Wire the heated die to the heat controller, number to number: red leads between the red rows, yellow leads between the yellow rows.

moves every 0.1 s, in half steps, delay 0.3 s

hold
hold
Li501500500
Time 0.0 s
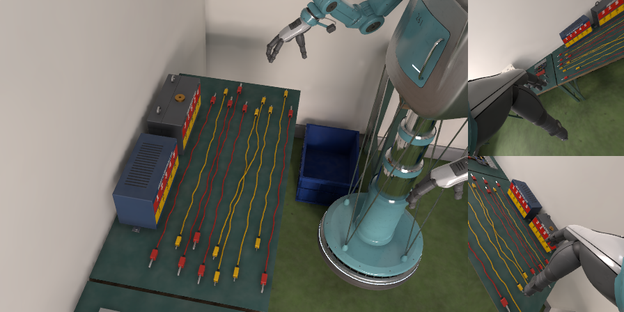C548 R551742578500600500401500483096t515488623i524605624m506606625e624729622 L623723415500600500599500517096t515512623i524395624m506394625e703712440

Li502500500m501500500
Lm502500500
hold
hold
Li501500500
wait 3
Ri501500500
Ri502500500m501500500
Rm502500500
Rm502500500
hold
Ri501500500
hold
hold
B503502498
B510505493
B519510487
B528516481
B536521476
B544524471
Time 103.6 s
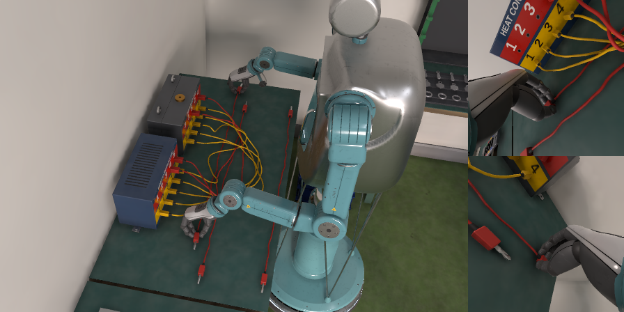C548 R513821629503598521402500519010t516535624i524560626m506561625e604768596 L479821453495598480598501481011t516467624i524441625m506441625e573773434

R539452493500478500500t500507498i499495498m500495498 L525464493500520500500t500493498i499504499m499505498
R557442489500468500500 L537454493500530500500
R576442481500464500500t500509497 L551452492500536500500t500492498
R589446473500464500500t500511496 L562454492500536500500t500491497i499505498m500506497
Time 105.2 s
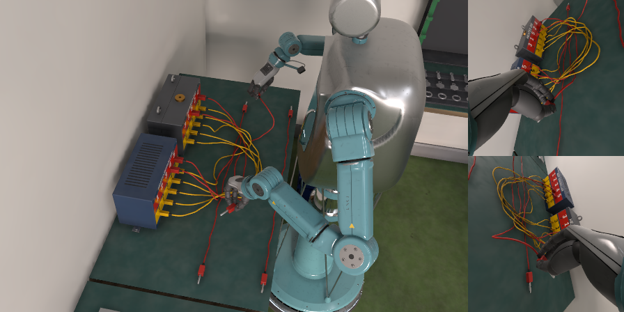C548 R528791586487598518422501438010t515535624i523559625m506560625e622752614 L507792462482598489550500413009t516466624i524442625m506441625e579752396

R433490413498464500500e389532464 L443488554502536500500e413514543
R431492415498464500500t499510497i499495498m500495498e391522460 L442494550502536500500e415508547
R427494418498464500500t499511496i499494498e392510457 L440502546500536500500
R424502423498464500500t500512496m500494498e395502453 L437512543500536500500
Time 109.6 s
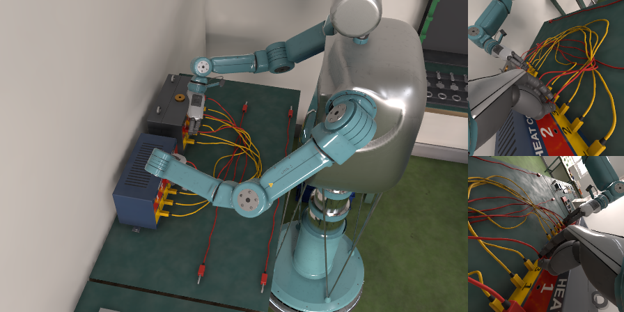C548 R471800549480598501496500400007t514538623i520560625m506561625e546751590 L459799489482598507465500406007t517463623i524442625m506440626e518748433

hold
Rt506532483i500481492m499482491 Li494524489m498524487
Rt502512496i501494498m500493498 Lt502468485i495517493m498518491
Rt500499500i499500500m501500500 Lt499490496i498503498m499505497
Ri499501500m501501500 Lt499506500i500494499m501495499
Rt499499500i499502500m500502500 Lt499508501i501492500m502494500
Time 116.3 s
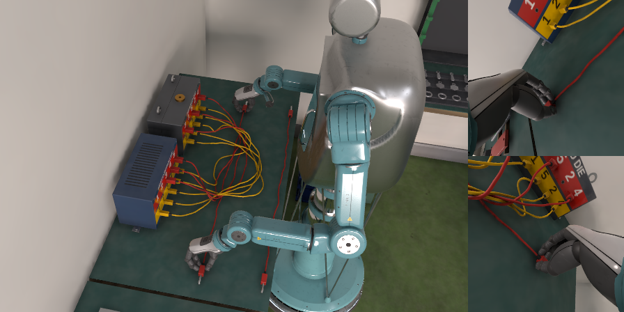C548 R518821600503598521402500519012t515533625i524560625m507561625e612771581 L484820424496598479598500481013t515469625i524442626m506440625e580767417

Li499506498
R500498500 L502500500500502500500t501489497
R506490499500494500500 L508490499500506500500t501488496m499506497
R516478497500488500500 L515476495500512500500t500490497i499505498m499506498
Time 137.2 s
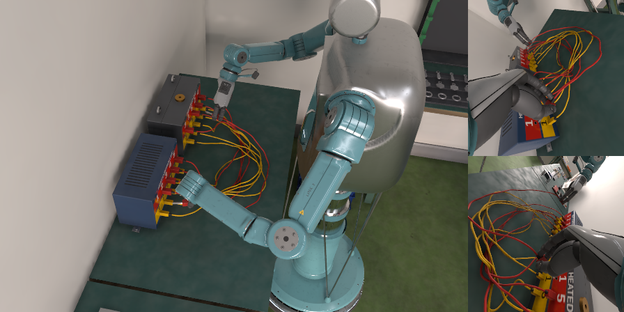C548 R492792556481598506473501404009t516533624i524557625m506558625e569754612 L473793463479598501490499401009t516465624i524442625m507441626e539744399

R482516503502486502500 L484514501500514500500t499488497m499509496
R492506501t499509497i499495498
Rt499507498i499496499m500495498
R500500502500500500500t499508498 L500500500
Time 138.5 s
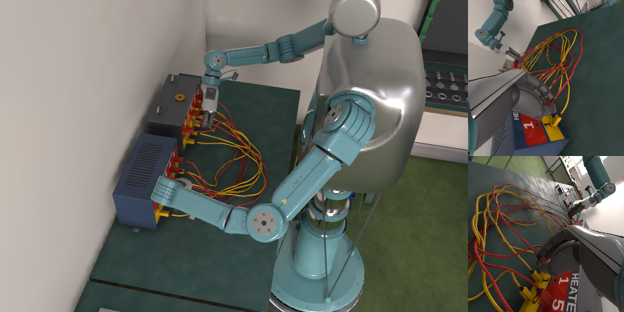C548 R483799557481598501496500400010t515533624i524557626m506558625e556752604 L465799465480598507464499407009t516466625i524442625m506441626e526746412

R484500503500500498500 L482500503
R482500503 L480500504
R488500502 L488500502
hold
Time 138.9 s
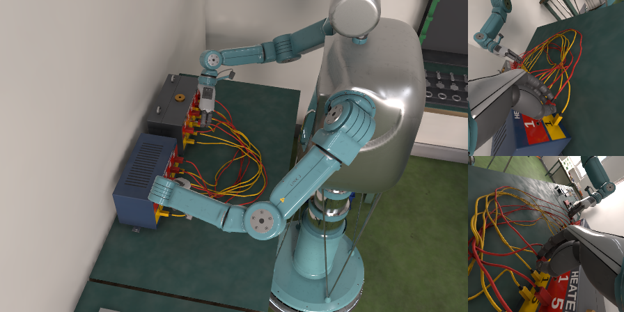C548 R481799558485599500497499400010t515533624i524557626m506558625e552750603 L463799465480598508463500407009t516466625i524442625m506441626e525745414

Lt501486495i499506498m500507497
hold
hold
R500500500t500512497i499495498m500494498 L500500500t501482494i498508498m500510496
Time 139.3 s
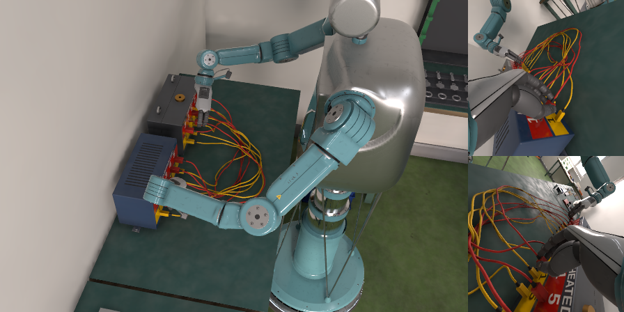C548 R478800558485599500497499400010t515533624i524557626m506558625e551750601 L461799466480598508463500407009t516466625i524442625m506441626e523745416

R498500500t501522492i498490496m499490495 L498500500t503469486i497515495m499516492
R490500502t503531486i497485493m499485492 L490500502t505457475i495521490m498523487
R482500503m499484492 L480498504t505456474i495522489
R477498506t504531485i497484493m499483491 L476498503500498502500t505456474i493521490m498523487
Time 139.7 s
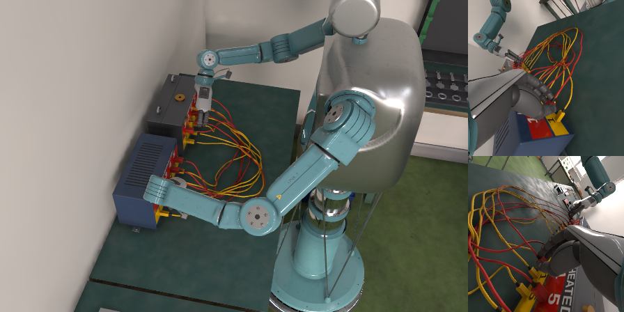C548 R478800558485599500497499400010t515533624i524557625m506559625e551750601 L461799466480598508463500407009t516465624i524442625m506441626e523745416

R474498511500502502500t504534483i496482492m498481490 L472498501m497523487
R472500512501502504500t504538479i495479490m497478488 L469500500501498504500t504456474i494522490m497524486
R470498512t505542476i495477489m497476487 L465496500
R466498513501504504500 L464498501i495524488m497526485
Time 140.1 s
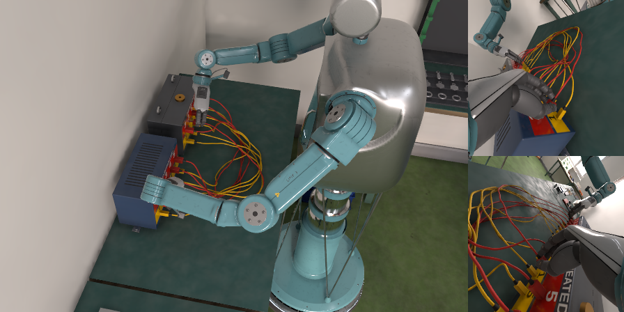C548 R476799559485599500497499400008t516535624i524557625m508559625e548748600 L458799466480598507463500407007t518464624i526443625m507441626e521744418

R472498512i494476489m498475486 L470498502
R478498510i495475488 L476498501
R479498508
R485498507500502502500t504541475i493474488m498473485 L484500499
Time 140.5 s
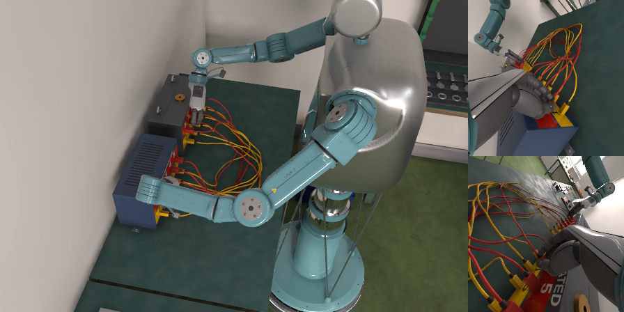C548 R472800560485599500497499400007t516537623i524558626m506560626e545747598 L455799466480598508463500407007t517462624i524441626m507440627e518743422

R489500504 L490500500498498502500
R494500501500500500500 L494500499
R498500500 L498500500500500500500
L498500500
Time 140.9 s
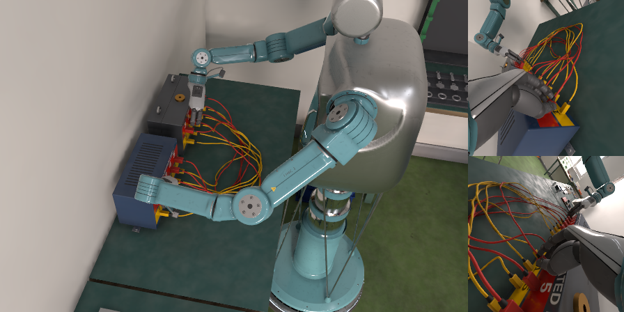C548 R472799560485599500497499400007t517537623i525558626m506560626e545747598 L454799466480598508463500407006t519462624i526441626m508440627e517743422

hold
R498500500
hold
Rt504542476i493476488m497475485 Lt504458475i494524489m497525485
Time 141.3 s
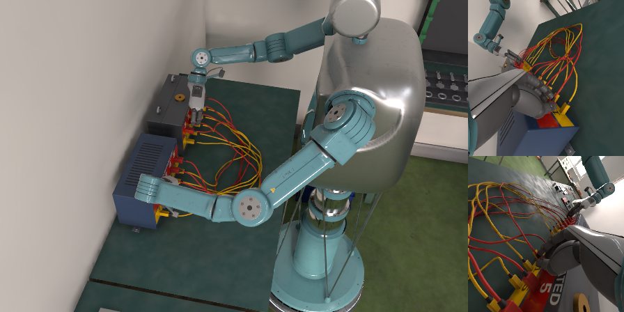C548 R472799559485599499497499400007t517536624i525557626m507559627e545747598 L455799466480598507463499407006t518463624i526442626m508440627e518743421

Rt502532484i495482492m498481489 Lt502468484i495517492m497519489
Rt499510496i498496497m499495496 Lt499490496i498504498m499506496
Rt498494500i498507499m501505498 L494500501t499507500i500495499m502496498
Rt498492501i499508500m502507499 Lt499509500i500493500m505494499
R498500500t498491501i499508500m501506499 Lt498510501i500494500m502495499
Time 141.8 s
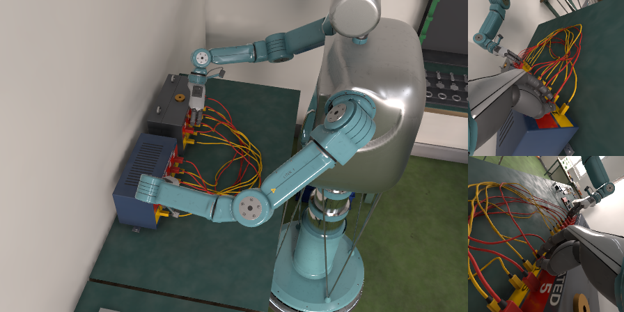C548 R472799559485599500497499400007t517536624i526557626m504559627e545747598 L455799466480598507462499407007t516463624i523441626m501441626e518743421

Rt499495501i499505500m500503500 Lt499506501i500496500
Rt500499500i499501500 Lt500502500i500499500m501499500
Ri500499500m500499500 L502500500t500499500i500501500
R502500500
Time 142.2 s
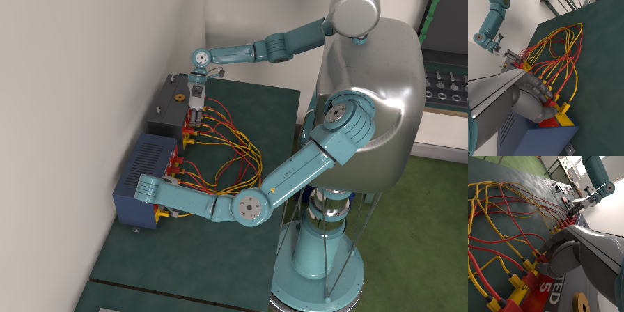C548 R472799560485599500497499400023t515528624i524566625m506566625e545747598 L454799466480598507463499407022t515472624i524434625m506434625e518743422

R504498499 L502498500
R508488499 L506490499
R514472499 L511478496
R529456503 L519464494
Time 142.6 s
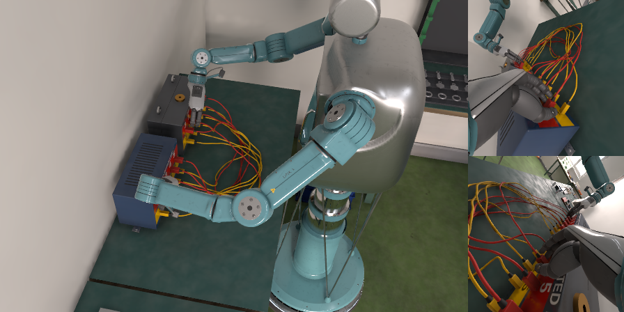C548 R472799560485599500497499400023t515528624i524566625m506566625e546747598 L454799466480598507463499407023t515472624i524434625m507434625e518743421

R543448510t500497500i500503500m500503500 L529454494t500503500i500497500m500497500
R558450528t500491500i500509500m500509500 L542452488t500509500i500491500m500492500
R571456543t500489500i500510500m500511500 L554454482t500511500i500489500m499490500
R580464554 L563460476
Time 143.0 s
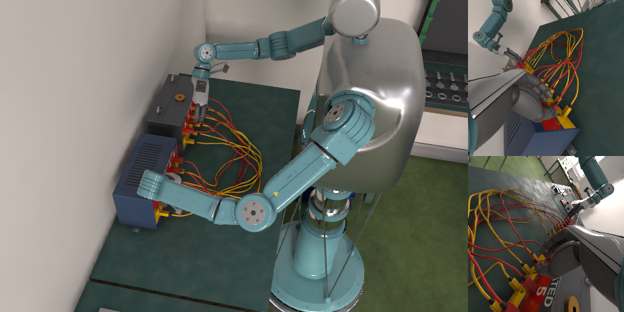C548 R477792560484599500497499400023t515528624i524566625m506566625e548747602 L458794466480598507463499407022t515472624i524435625m507434625e520743418

R580470558 L566466473
R581474560 L568470473
R579476560i500501500 L568474473
R579478560 L570474470
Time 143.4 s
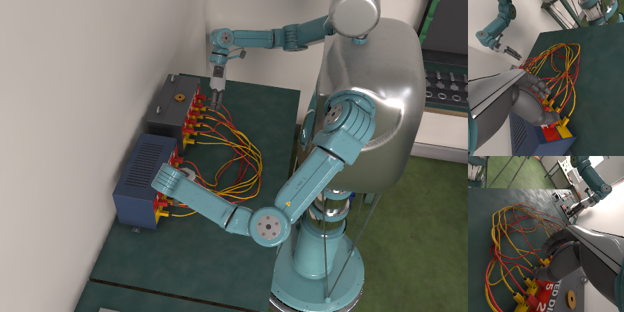C548 R492783569484599500497499400043t515518624i524576625m506576625e561747615 L470784461479598507463499407043t515482624i524424625m506424625e528742406

R579478560 L568476471
R572480556 L562478474e547450446
R564482549 L557480477e542446453
R550486539 L543484482
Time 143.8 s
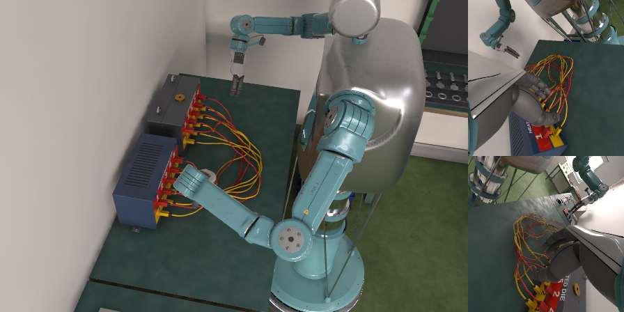C548 R510778582484599500497499400045t515517624i524577625m506577625e578742627 L484778455479598507463499407044t515483624i524423625m506423625e539737393

R536490528 L530490486
R517496515 L515496493
hold
L500500500
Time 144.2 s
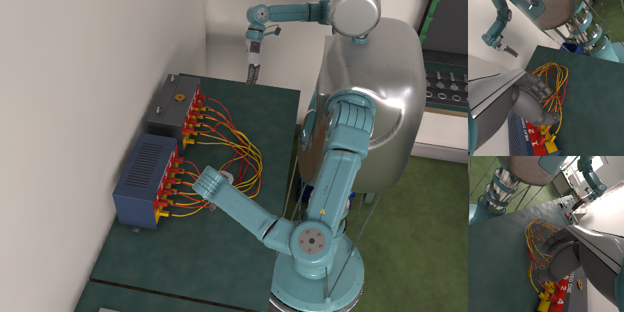C548 R522774592484599500497499400045t515517624i524577625m506577625e593732635 L496774451480598507463499407044t515483624i524423625m506423625e548726383

hold
hold
hold
hold
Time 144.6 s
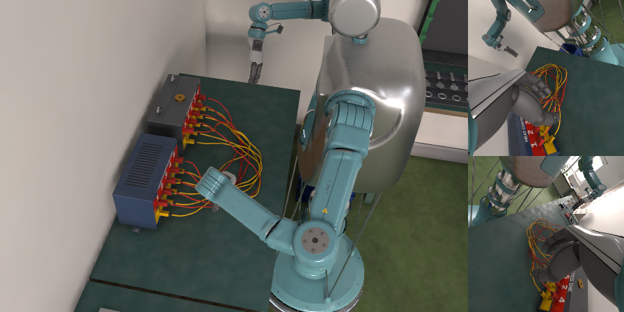C548 R523774593484599499497499400045t515517624i524577625m506577625e596729637 L497774450480598507463499407044t515483624i524423625m506423625e549724382

hold
hold
hold
hold
